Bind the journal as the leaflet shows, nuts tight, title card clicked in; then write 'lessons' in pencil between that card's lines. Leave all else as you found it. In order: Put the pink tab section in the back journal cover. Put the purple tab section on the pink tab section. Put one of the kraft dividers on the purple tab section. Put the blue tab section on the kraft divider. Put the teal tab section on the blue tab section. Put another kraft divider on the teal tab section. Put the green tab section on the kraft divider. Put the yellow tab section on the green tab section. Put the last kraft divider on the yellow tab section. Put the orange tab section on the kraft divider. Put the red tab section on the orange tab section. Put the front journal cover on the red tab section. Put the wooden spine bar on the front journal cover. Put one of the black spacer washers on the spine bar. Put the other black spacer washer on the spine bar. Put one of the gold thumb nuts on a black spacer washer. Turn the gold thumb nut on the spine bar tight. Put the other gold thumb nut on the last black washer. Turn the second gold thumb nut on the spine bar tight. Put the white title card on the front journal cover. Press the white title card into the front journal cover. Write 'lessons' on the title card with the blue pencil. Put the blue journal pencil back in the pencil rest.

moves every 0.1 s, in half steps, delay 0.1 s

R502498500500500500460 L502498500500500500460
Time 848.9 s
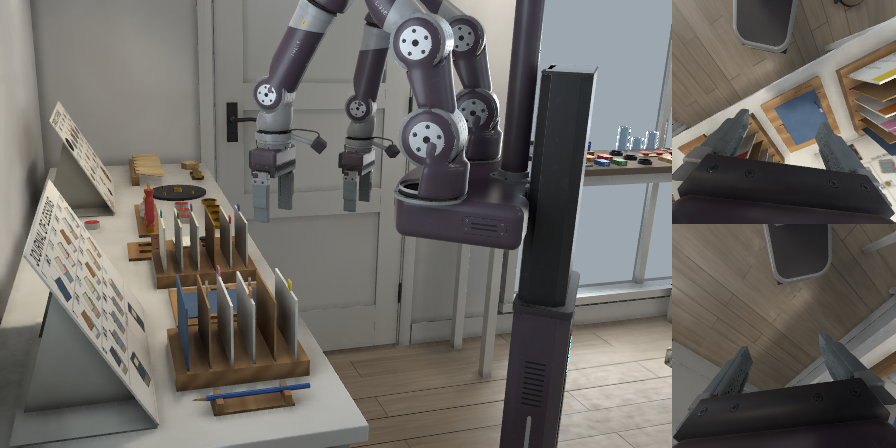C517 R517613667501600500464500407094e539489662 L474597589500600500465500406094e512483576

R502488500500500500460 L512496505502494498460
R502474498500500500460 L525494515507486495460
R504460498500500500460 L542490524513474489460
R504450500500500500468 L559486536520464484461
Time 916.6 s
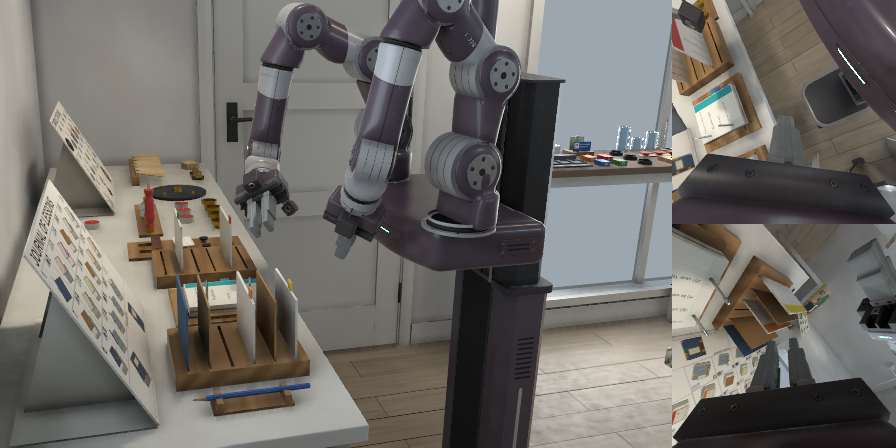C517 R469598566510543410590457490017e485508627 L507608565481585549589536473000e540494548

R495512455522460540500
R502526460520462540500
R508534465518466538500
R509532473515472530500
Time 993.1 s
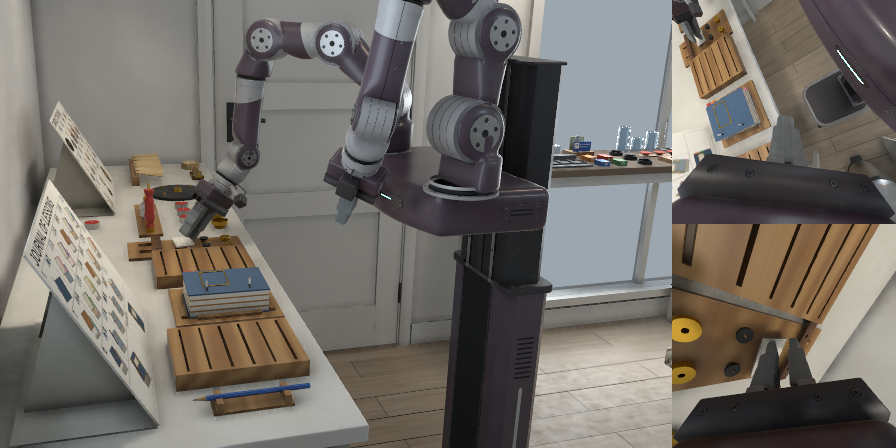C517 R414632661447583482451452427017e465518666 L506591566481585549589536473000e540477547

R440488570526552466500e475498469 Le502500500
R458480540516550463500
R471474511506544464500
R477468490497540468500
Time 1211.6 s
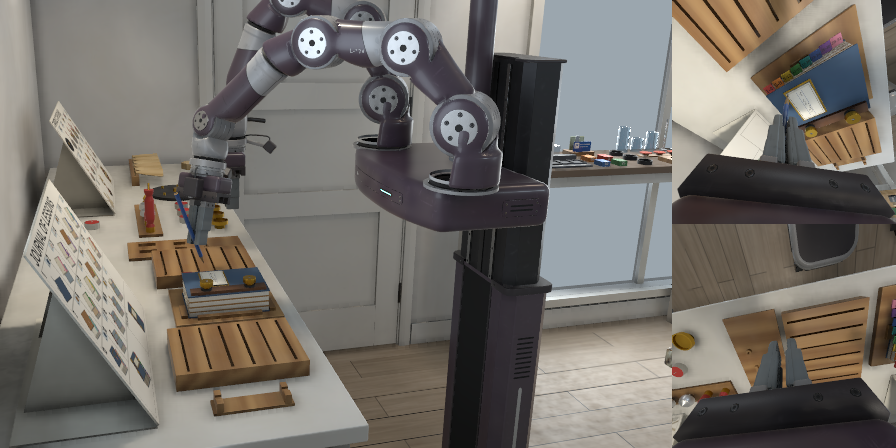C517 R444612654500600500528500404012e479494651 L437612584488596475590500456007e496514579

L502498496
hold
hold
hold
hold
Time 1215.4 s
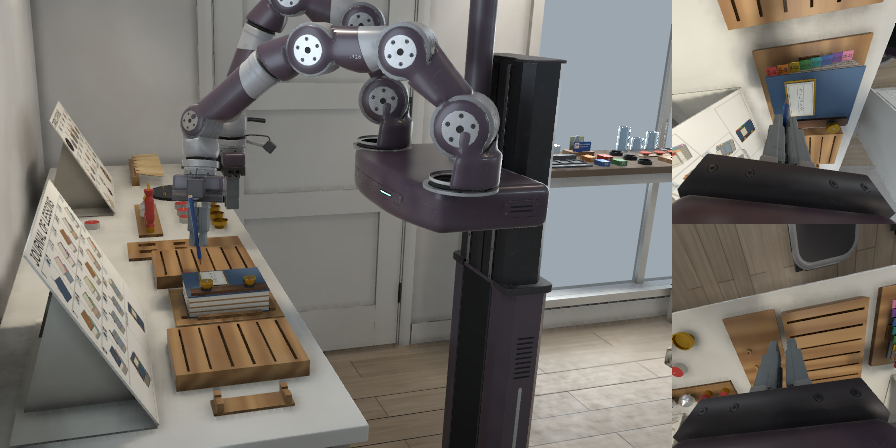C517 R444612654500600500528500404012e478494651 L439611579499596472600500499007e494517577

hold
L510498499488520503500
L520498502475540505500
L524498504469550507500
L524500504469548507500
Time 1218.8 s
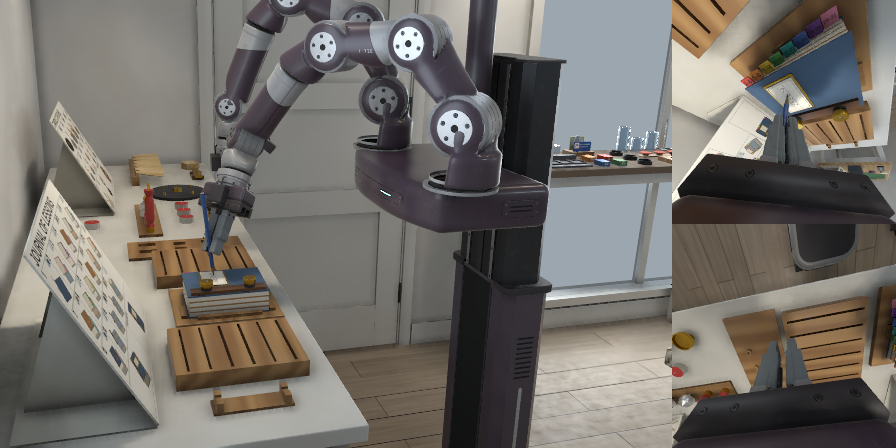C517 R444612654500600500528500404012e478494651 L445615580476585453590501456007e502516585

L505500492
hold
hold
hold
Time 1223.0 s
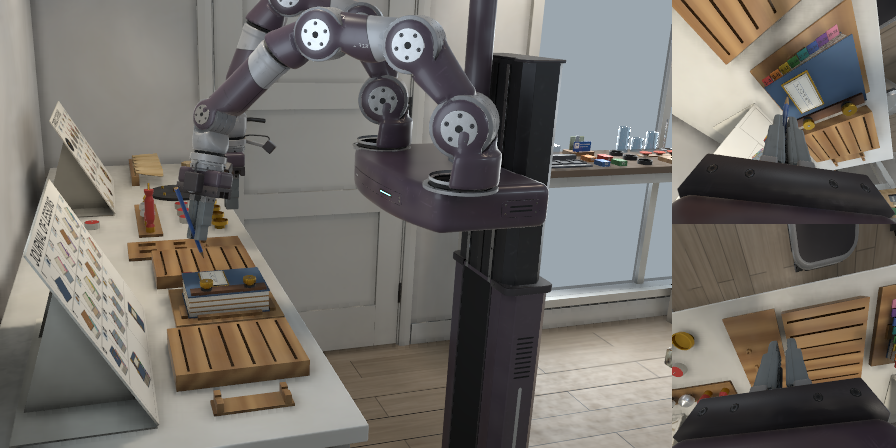C517 R444613654500600500528500404012e478494651 L438607580487596476590501457007e498511577

L531476437505478511500
L535486429507472515500
L539494416510466519500
L544498404512458523500
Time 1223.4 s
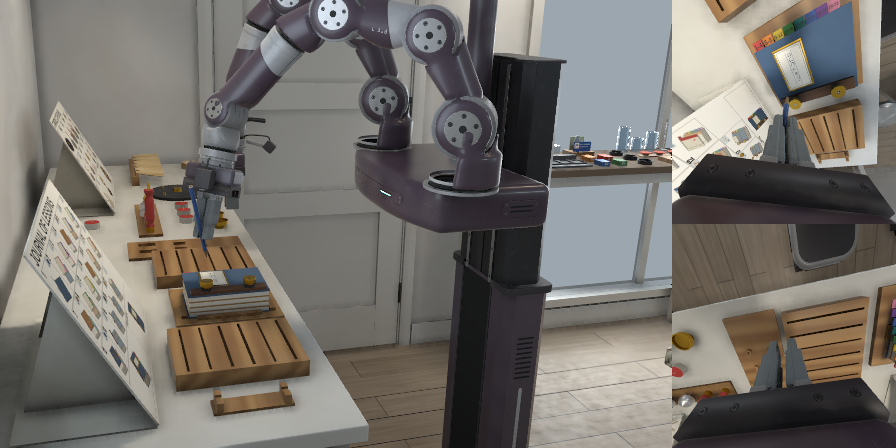C517 R444612654500600500528500404012e478494651 L444603566482596478596511473007e504502569

L549502396511454525500
Re498500500 L549506396513452526500e552492447
L547510398515448526500
L545514396519444528500
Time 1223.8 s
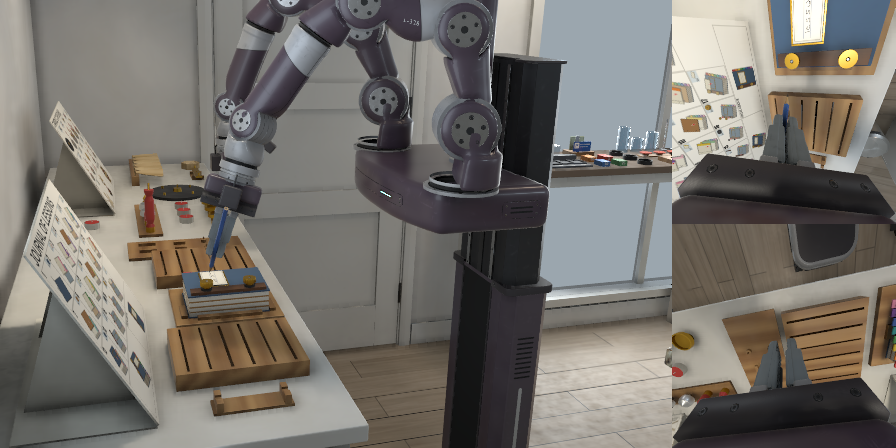C517 R444613654500600500528500404012e478494651 L453604544472594481595530509007e514497557

L539518397523442531500
L536522401527440533500
L530524409529438533500
L525526414533438534500
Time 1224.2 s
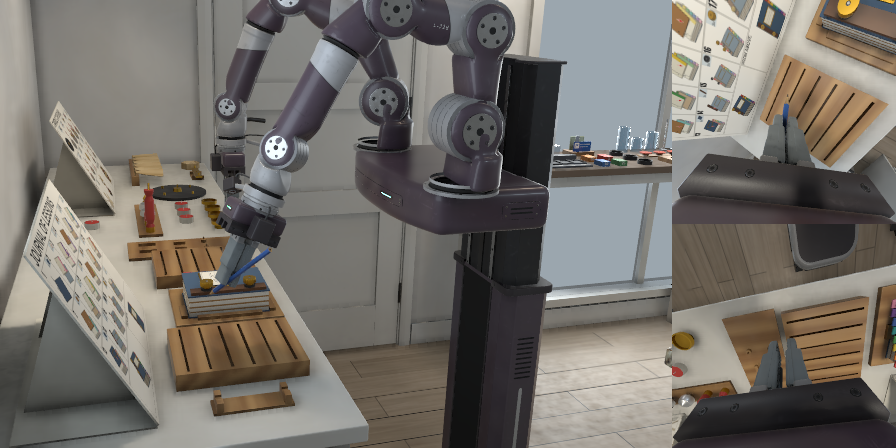C517 R444612654500600500528500404012e478494651 L460609523459590484573543554007e522500546

L518528419535440534500
L514530423535442534500
L512532425535442534500
L511532429535444534500
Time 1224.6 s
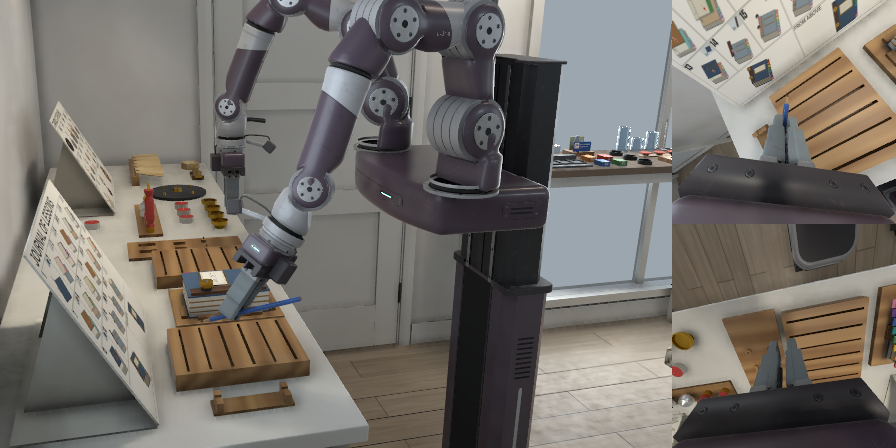C517 R444612654500600500528500404012e478494651 L463616506445582486531536588007e522505533

L511532435535446534500
L511534437533448532500
L510534447528456525500
L507532456522464520500
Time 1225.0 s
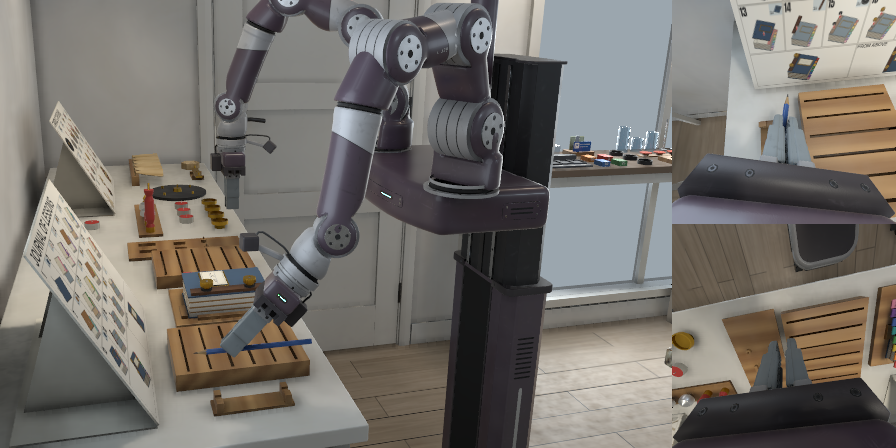C517 R444612654500600500528500404012e478494651 L465623492433572483488513598007e521515520

L505532468514474516500
L504534478509482511500
L503538488505490507500
L500536496
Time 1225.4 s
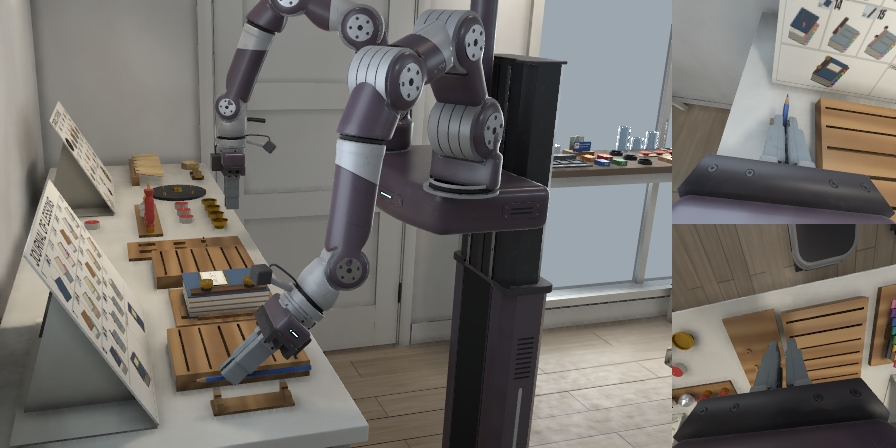C517 R444612654500600500528500404012e478494651 L466630486429567478471500596007e521524514

L502522500
L502506502
hold
hold
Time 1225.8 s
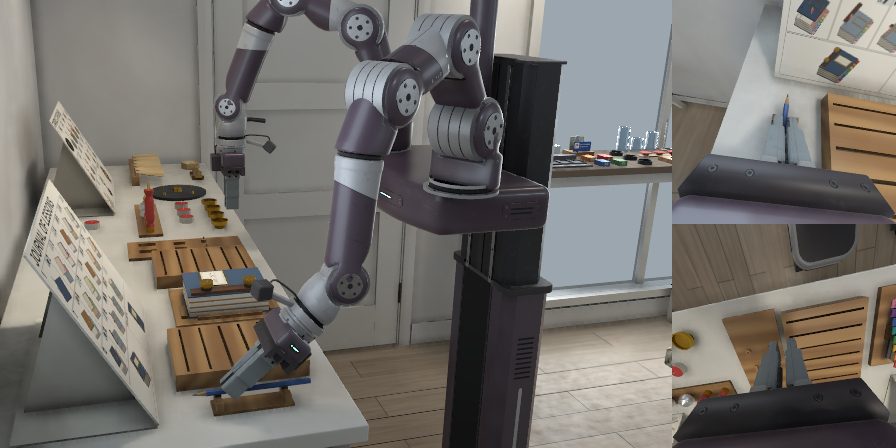C517 R444612654500600500528500404012e478494651 L466635485429567478470500595007e520529512

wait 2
L500500502
hold
L500498502
hold
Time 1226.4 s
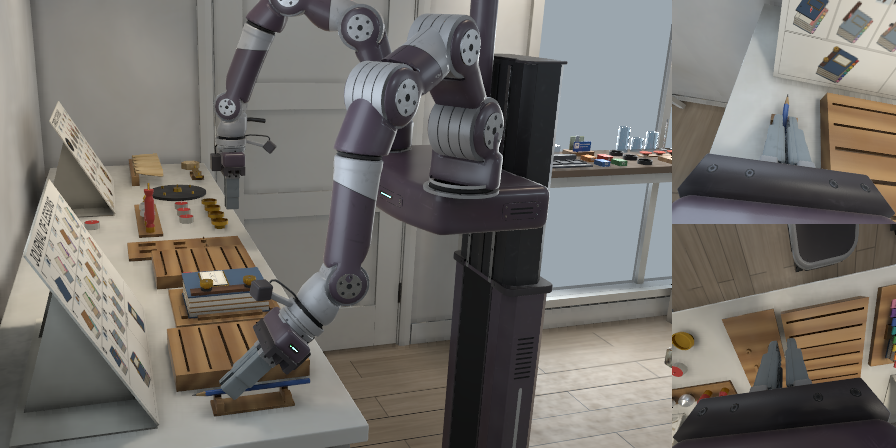C517 R444612654500600500528500404012e478494651 L466635486429567478470500596007e520529512

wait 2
L502500500
L502504500
L502506500
L502506500
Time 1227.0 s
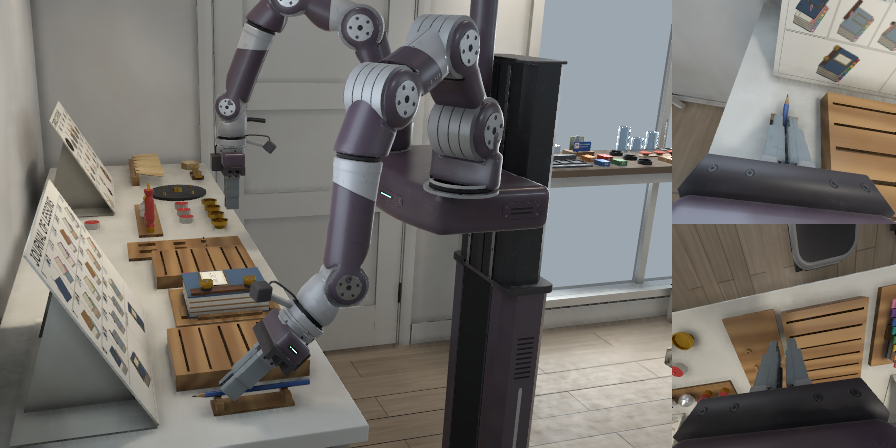C517 R444612654500600500528500404012e478494651 L466636486429567478470500596007e520530512

L502506500
L502506502
L502504502
L502498500
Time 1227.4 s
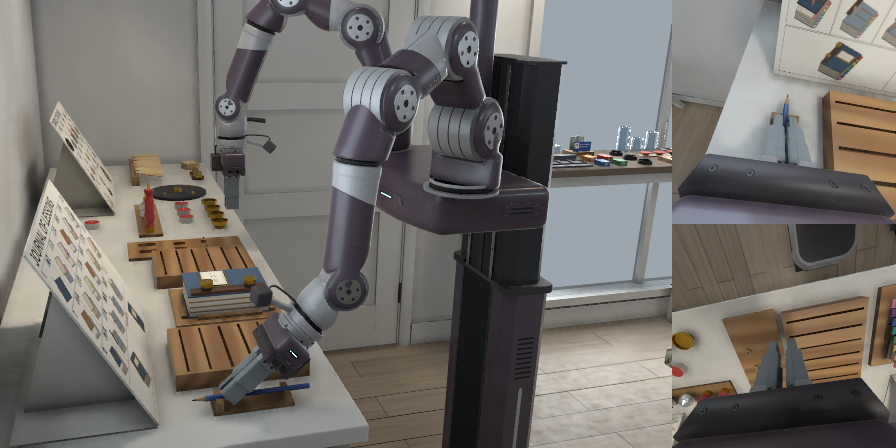C517 R444612654500600500528500404012e478494651 L466637486429567478470500595007e519531512

hold
hold
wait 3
L502498502500500500517
hold
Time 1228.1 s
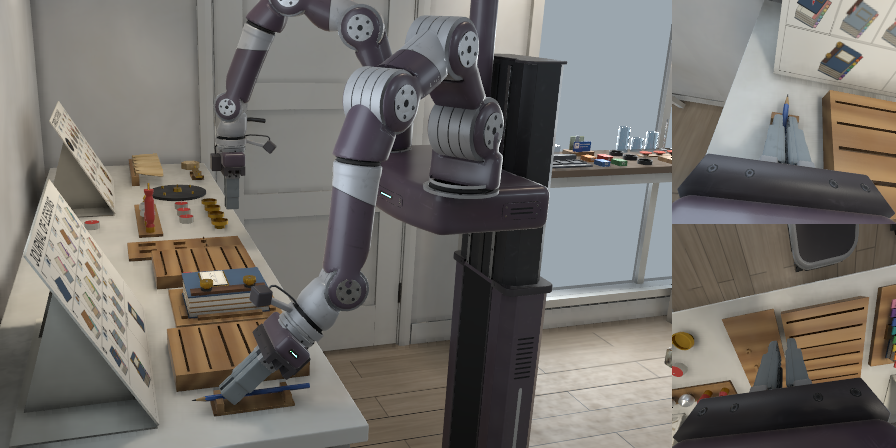C517 R444612654500600500528500404012e478494651 L466637486429567478470500595007e519531512

hold
hold
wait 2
L502492500
L502476500
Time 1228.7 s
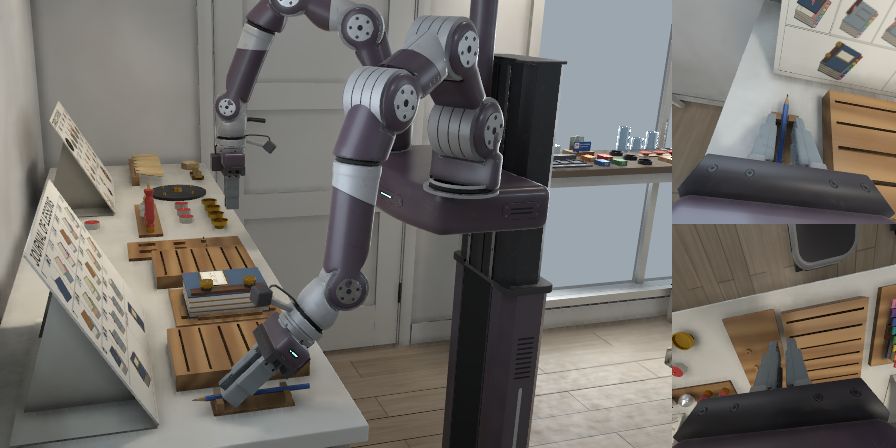C517 R444612654500600500528500404012e478494651 L466637486429567478470500595024e519531512

L504460502
L510450505
L519446506500500500536
L531442511
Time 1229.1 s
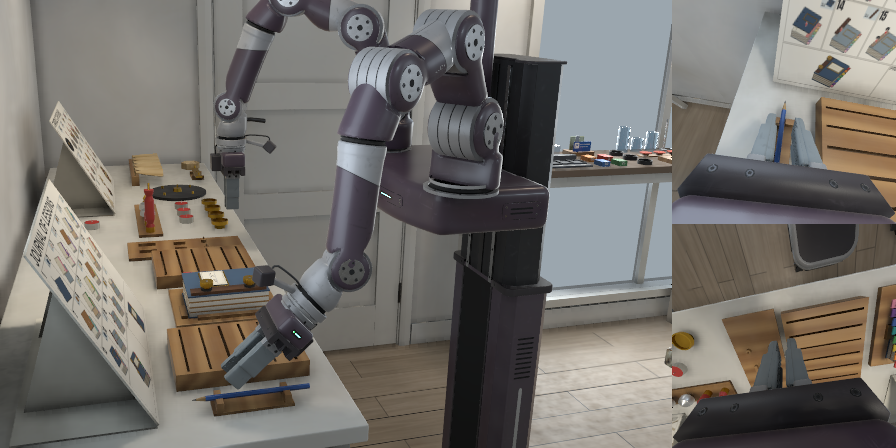C517 R444612654500600500528500404012e478494651 L467628486429567478470500595027e521524514

L543440514
L554436518
L556438520
L547450517
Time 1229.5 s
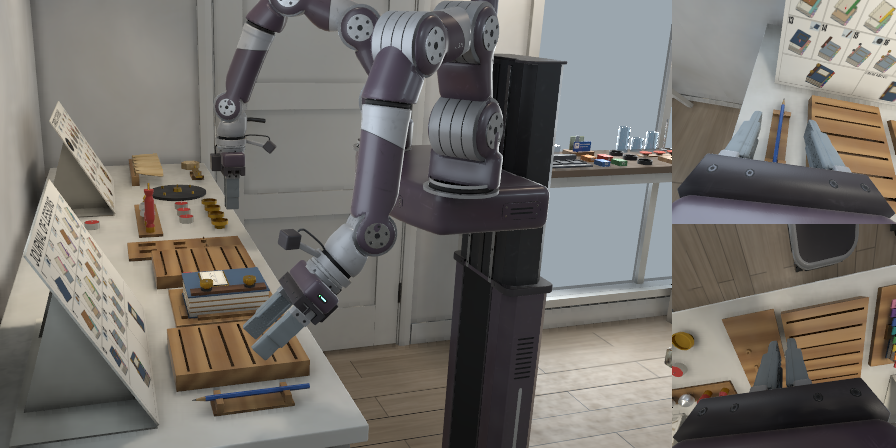C517 R444612654500600500528500404012e478494651 L477615489429567478470500595060e529512517

L533466511
L517484506
hold
hold
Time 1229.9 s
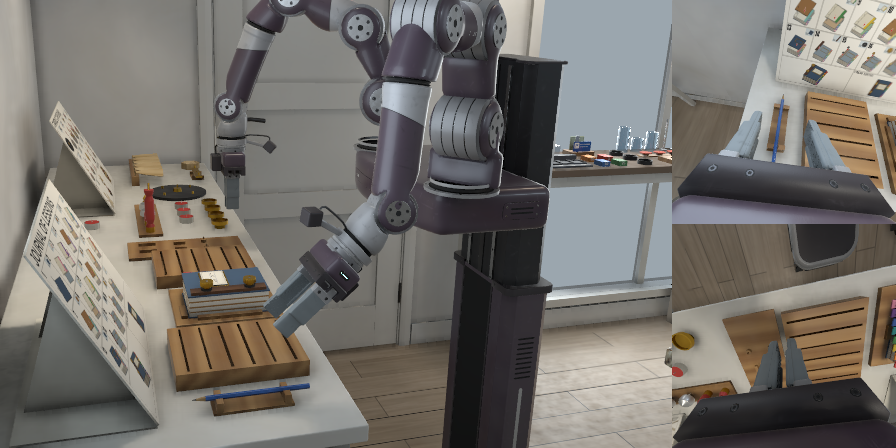C517 R444612654500600500528500404012e478494651 L482609491429567478470500595060e535504520

hold
R502498500500500500540
R502498502500500500540
R502498502500500500540
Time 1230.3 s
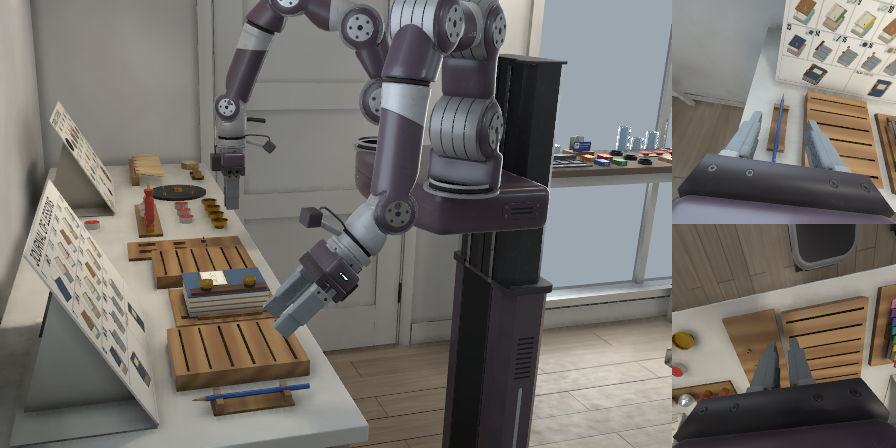C517 R444612654500600500528500404033e478494651 L482609491429567478470500595060e535504520

R502498500500500500512
hold
hold
hold
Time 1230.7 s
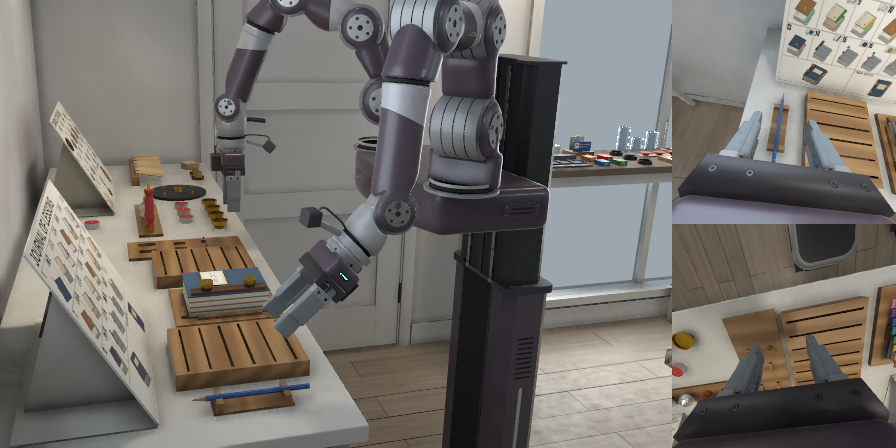C517 R444612654500600500528500404060e478494651 L482609491429567478470500595060e535504520

hold
hold
hold
hold
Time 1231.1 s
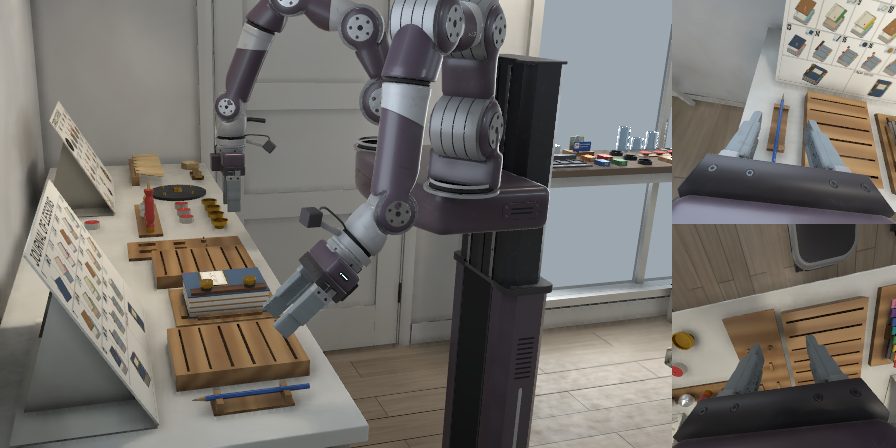C517 R444612654500600500528500404060e478494651 L482609491429567478470500595060e535504520

hold
hold
hold
hold
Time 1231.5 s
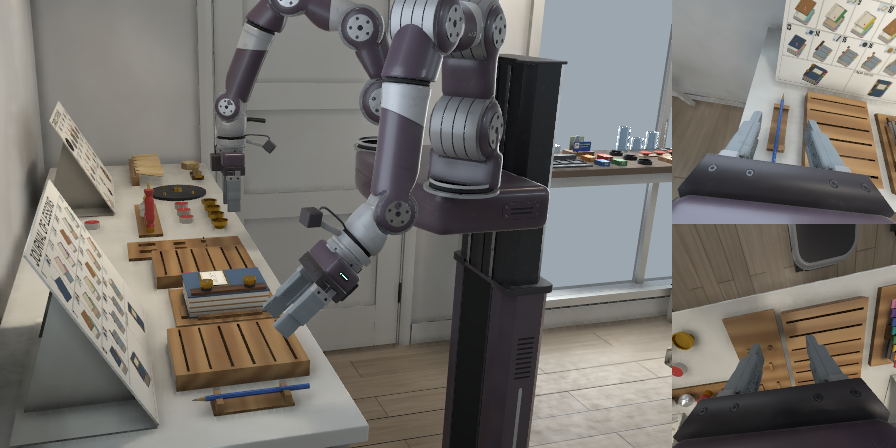C517 R444612654500600500528500404060e478494651 L482609491429567478470500595060e535504520

done
